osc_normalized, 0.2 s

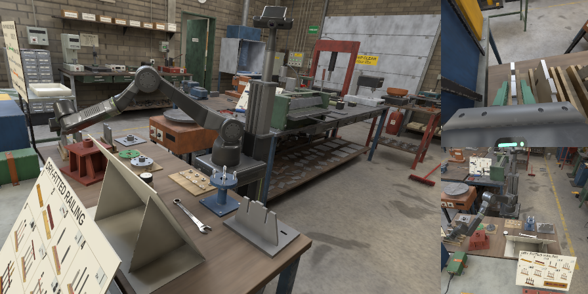R 679 -494 105, -4 -74 -67, -100 6 0, 26. Base. Camera 911 882 548, -63 -69 -35, -76 65 9

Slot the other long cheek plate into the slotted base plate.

[0.002, -0.003, -0.004, 0.000, 0.000, 0.000, 0.53, 0.000, 0.000, 0.000]
